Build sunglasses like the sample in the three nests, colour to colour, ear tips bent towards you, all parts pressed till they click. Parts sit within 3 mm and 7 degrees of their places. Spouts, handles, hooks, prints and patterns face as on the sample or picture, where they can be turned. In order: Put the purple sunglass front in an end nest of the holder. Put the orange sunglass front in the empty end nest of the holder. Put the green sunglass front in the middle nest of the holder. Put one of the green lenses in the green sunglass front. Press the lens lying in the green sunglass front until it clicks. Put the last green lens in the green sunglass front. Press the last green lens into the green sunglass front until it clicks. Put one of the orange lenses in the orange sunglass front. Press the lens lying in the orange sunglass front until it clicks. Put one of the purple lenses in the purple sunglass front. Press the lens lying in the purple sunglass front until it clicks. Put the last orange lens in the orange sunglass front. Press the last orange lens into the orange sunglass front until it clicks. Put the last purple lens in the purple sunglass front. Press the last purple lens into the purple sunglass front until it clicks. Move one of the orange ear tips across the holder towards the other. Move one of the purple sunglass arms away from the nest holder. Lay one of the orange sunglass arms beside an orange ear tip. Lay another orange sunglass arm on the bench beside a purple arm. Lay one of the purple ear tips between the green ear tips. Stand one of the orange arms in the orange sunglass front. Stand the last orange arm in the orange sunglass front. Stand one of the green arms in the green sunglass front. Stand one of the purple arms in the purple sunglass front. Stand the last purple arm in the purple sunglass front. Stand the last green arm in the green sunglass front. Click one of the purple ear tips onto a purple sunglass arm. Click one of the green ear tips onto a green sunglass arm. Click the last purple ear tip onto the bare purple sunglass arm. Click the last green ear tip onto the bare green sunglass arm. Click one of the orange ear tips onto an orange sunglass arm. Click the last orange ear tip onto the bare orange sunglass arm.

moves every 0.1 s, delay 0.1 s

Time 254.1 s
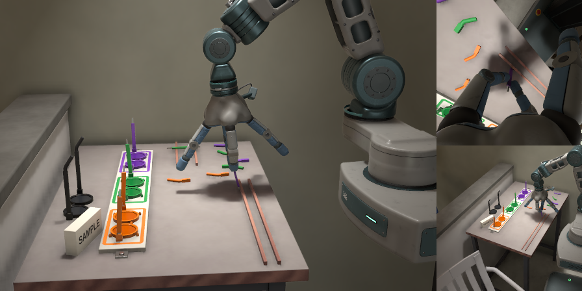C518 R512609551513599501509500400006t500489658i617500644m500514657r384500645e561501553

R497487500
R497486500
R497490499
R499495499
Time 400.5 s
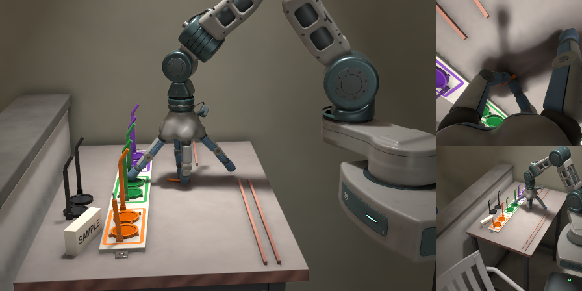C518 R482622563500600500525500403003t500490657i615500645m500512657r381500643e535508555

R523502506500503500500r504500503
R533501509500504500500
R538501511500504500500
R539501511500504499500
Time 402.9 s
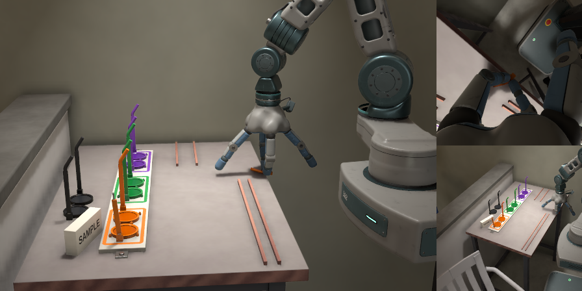C518 R532622576500600500509500400003t500490657i614500646m500512657r385500646e574500562

Rt500499500m500500499
Rt500498500m500502500
Rt500496500m500504500
hold
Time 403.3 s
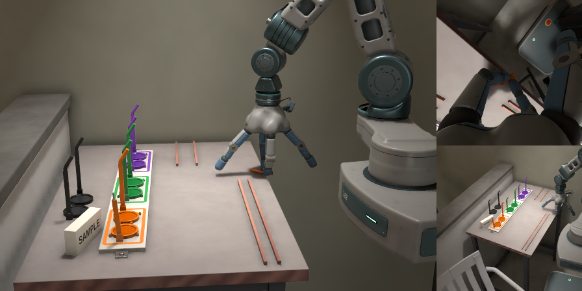C518 R532622576500600500509500400006t500488657i614500646m500513657r385500646e574500562

Rt500497500r499500500
hold
Rt500499500
hold
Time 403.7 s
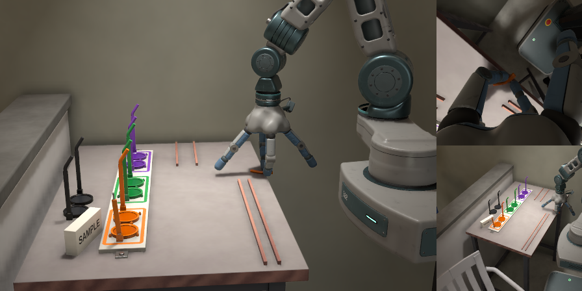C518 R532622576500600500509500400012t500484657i614500646m500515657r384500645e574500562

hold
R502500500
R505500500
R506501501
R503504501
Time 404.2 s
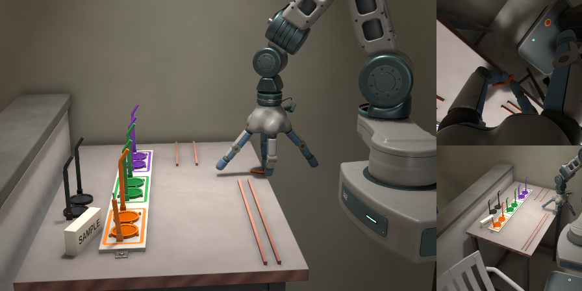C518 R534622577500600500509500400012t500484657i614500646m500515657r384500645e575499562

R501505500i504500497r497500498e500504503
Rt500499500i507500495m500501500r496500496
Ri508500494r495500496
R499500500r495500496
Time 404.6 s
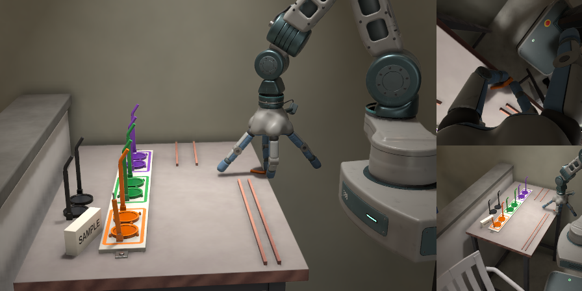C518 R534623577500600500509500400013t500484657i620500642m500516657r381500643e575500563

Ri503500497r495500496
Rt500504500i502500498m500496500r496500496
hold
hold
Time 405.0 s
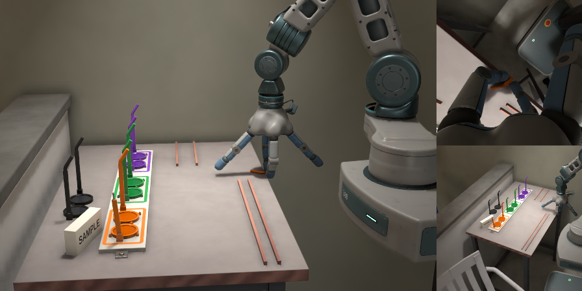C518 R534623577500600500509500400009t500486657i623500639m500514657r377500639e575500563

Rt500504500i501500499m500496500
Rt500504500m500496500
Rt500500499m500499499
Rt500500499i498500501m500497498r502500501
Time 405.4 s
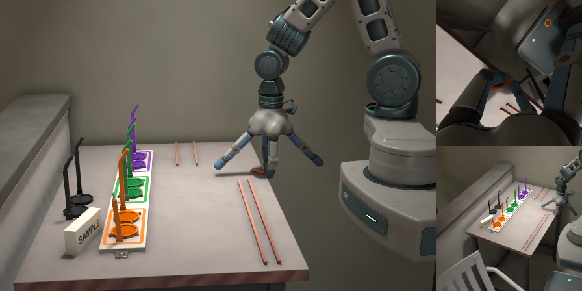C518 R534623577500600500509500400005t500488658i624500638m500513658r376500638e575500563

Ri497500502r503500502
Rt500503499i496500503m500496498r504500503
Ri496500504r504500504
Ri498500502m500497499r502500502
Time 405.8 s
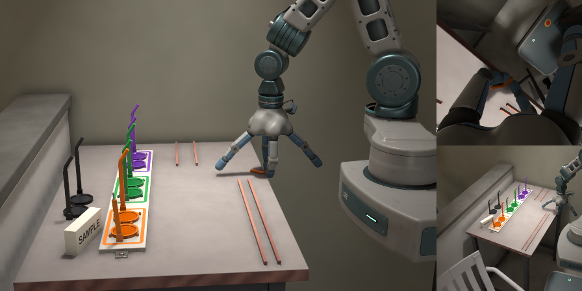C518 R534623577500600500509500400005t500488657i620500641m500512657r380500641e575500563

Ri496500503m500496499r504500503
R500501500500500502500i498500502r502500502
R501504500499500506500t500502500i499500500m500496499r501500501
R502506500499500509500i499500501r501500501e514502502
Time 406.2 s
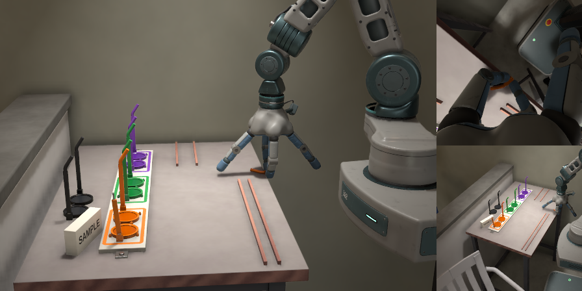C518 R534624577496600500509500400005t500488657i618500644m500512658r382500644e576500563

R502508500499500509500i501500499r499500499e513504503
R501508500500500507500i502500498r498500498e508504502
R500506500500500505500i502500498m500497498r498500498e504504502
R500504500499500504500i499500500r501500500e505503502
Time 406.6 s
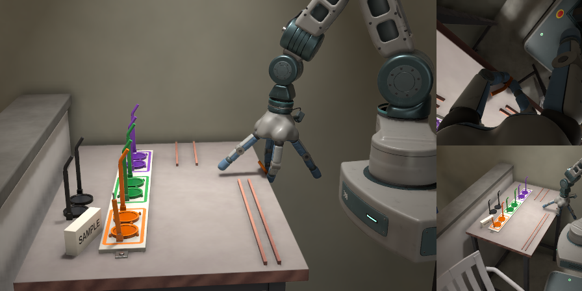C518 R534627577486599499509500400005t500488658i619500642m500512658r381500643e580502564

R501504500499500504500r501500501e505503502
R501504500500500503500i499500501
hold
R500501500
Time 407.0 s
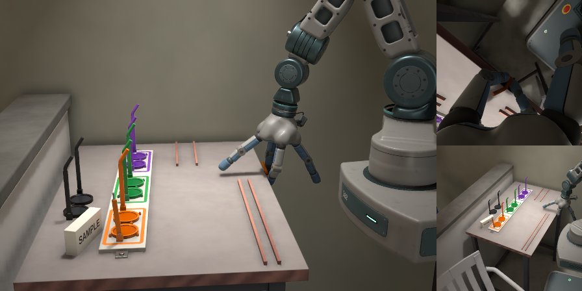C518 R534628577482598499509500400005t500488658i618500643m500512658r382500643e581502564

hold
hold
R500492500500500498500
R500484500500500495500
